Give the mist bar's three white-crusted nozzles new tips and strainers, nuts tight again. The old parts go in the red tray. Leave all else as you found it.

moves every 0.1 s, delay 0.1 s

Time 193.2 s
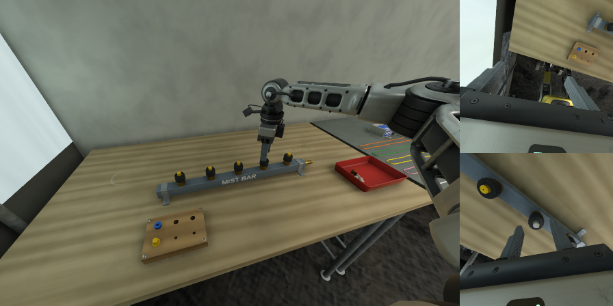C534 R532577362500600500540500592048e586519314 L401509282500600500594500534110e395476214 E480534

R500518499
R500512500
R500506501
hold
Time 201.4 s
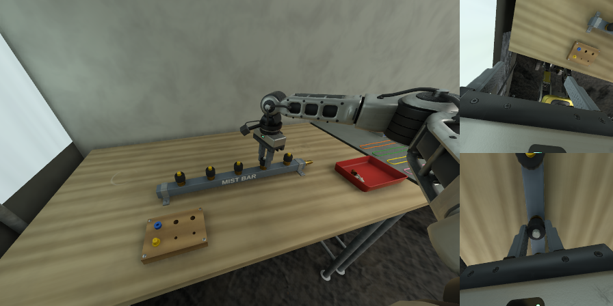C534 R532583361500600500440500580030e587522314 L401509282500600500594500534110e395476214 E480534

R500500500500442500500
R500500500500442500500
R500500500500442500500
R500500500500443500500e501499499
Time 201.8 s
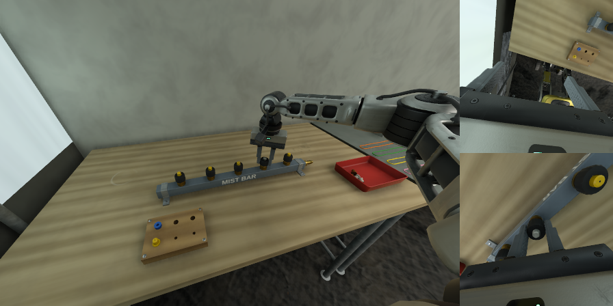C534 R532583361500600500400500509030e587523314 L401509282500600500594500534110e395476214 E480534

R500500500500443500500
R500500500500442500500
R500500500500442500500
R501500500500443500500
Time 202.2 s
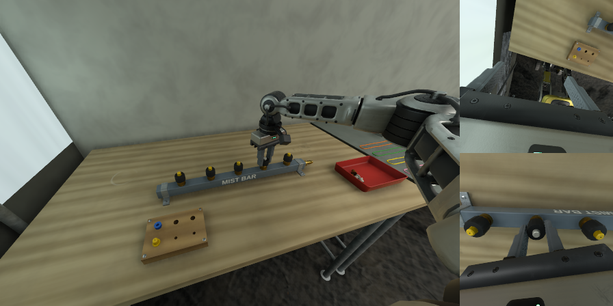C534 R532583361500600500427500432030e586523314 L401509282500600500594500534110e395476214 E480534

R501500500500443500500
R501500500500443500500e500499500
R501500500500442500500
R501500500500442500500
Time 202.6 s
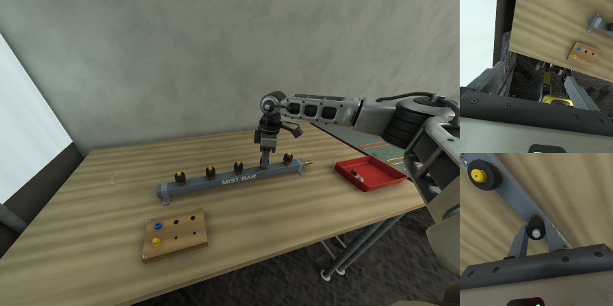C534 R532583361500600500501500400030e587523314 L401509282500600500594500534110e395476214 E480534

R501500500500443500500
R501500500500443500500
R501500500500442500500e500499500
R501500500500442500500
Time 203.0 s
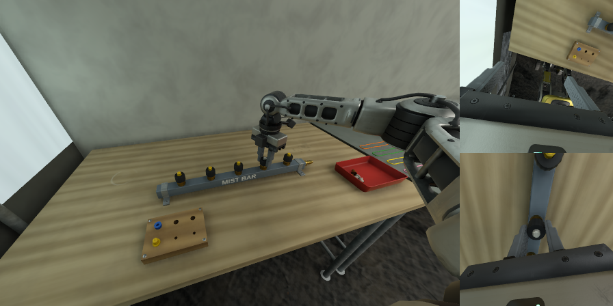C534 R532583361500600500575500434030e587524314 L401509282500600500594500534110e395476214 E480534

R500500500500443500500
R500500500500443500500
R500500500500443500500
R500500500500442500500
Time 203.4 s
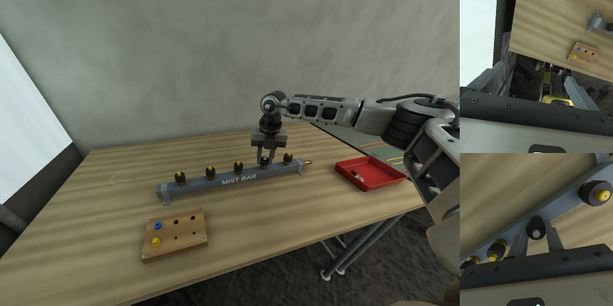C534 R532583361500600500599500511030e587525314 L401509282500600500594500534110e395476214 E480534

R500500500500446500500e501498499
R500500500500466500500
R500500500500487500500
hold
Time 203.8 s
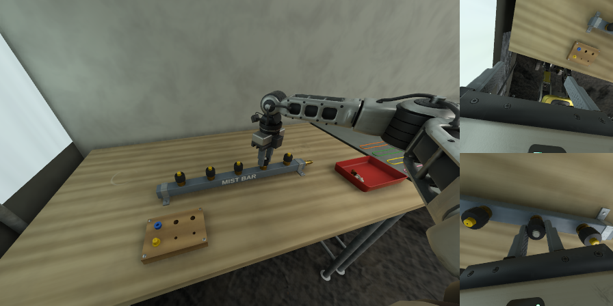C534 R532583361500600500575500566030e587524314 L401509282500600500594500534110e395476214 E480534

hold
R500500500500502500510
R500500500500506500500
R500500500500524500500
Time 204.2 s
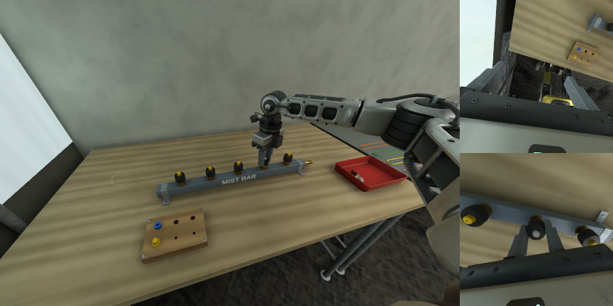C534 R532583361500600500576500565040e587524314 L401509282500600500594500534110e395476214 E480534

R500500500500542500500
R500500500500553500500
R500500500500556500500
R500500500500557500500e501497499
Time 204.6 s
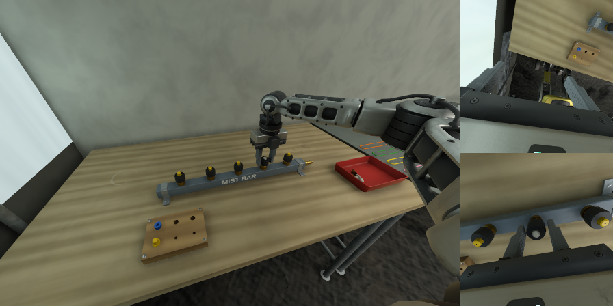C534 R532583361500600500600500510040e587525314 L401509282500600500594500534110e395476214 E480534

R500500500500558500500
R500500500500558500500
R500500500500557500500
R500500501500557500500e499496500
